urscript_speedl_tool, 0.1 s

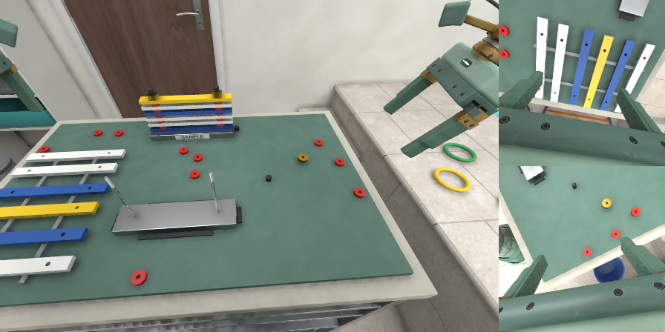R 259 216 300, -46 88 10, 19 -1 98, 110. L -408 216 304, 0 100 1, 6 1 -100, 110. Base. Head -4 46. Camera 424, 0 73 69, 100 0 0

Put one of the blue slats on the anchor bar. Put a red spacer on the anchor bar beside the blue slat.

speedl(in_tool([-0.027, -0.005, 0.049, 0.00, 0.00, 0.00]), a=5) # right
rq_move(93) # right
speedl(in_tool([-0.001, 0.005, 0.055, 0.00, 0.00, 0.00]), a=5) # left
rq_move(93) # left
set_base([0.000, 0.000, 0.00])
set_head([0.00, 0.00])
